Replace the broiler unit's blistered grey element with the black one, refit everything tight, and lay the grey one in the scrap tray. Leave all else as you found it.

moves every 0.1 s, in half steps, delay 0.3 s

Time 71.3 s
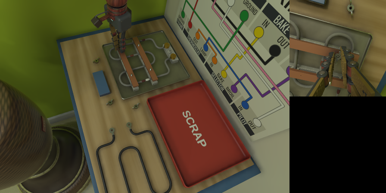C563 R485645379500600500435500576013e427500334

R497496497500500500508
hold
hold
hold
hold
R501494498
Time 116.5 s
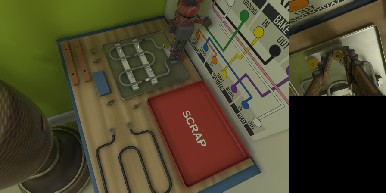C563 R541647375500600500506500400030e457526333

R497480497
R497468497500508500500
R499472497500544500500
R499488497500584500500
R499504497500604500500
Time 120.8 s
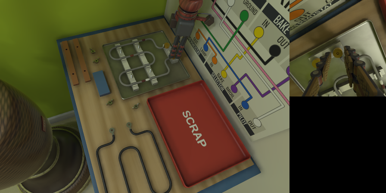C563 R541643375500600500483500401030e457525333

R497516497501608498500
R497510497501608498500
R499500497502600501487
R499496497502568501500
R499496497500532500500
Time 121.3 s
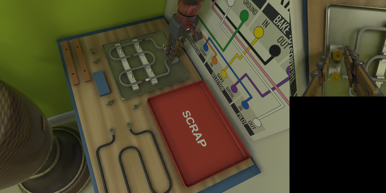C563 R541647376500600500408500460030e457526334

R497496497500512500500
hold
hold
hold
hold
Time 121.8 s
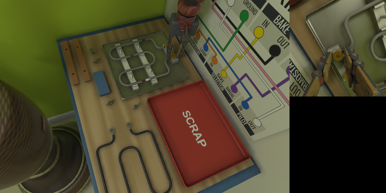C563 R541647376500600500400500503025e457527334

R497496497500500500493
R497496497500500500504
hold
hold
R499496497500454500500
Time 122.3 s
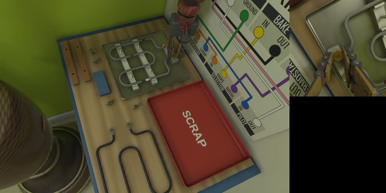C563 R541647376500600500400500503022e457527334

R499496497500410500500
R499496497500394500500
R499496497500394500500
R499496497498394499500
R499496497498392499500
R499496497500392500500
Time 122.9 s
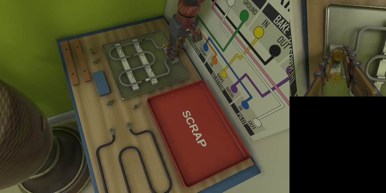C563 R541647376500600500417500444022e458527334

R499496497500400500500
R499496497500432500500
R499496497500466500510
R499496496501488498508
hold
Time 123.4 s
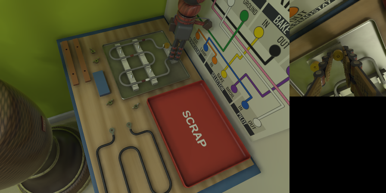C563 R541647376499600500497500400022e458527334

hold
hold
hold
R496494499
R496480499
